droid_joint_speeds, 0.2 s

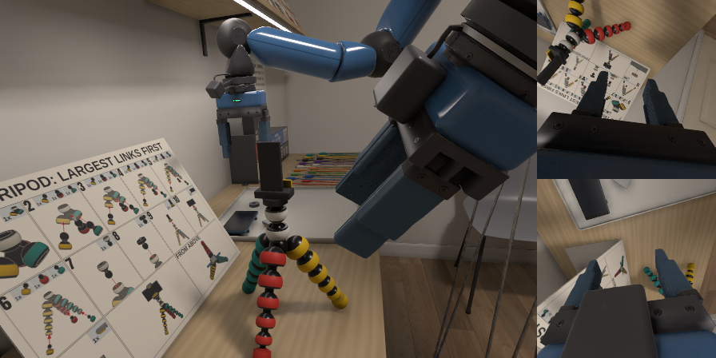R joints -12 32 72 0 -105 121, 611 -102 1043, 0 0 -100, -95 32 0, 77. L joints 35 8 104 38 -98 -34, 513 353 1070, 49 -41 -77, 26 91 -32, 50. Torso joints 845. Base. Camera 589 592 1167, -3 -96 -26, -100 5 -8

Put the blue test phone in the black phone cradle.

[0.45, -0.03, -0.29, 0.03, 0.31, -0.58, 0.13, 0.00, 0.00, 0.00, 0.00, 0.00, 0.00, 0.47, 0.000, 0.000, 0.000, 0.00]
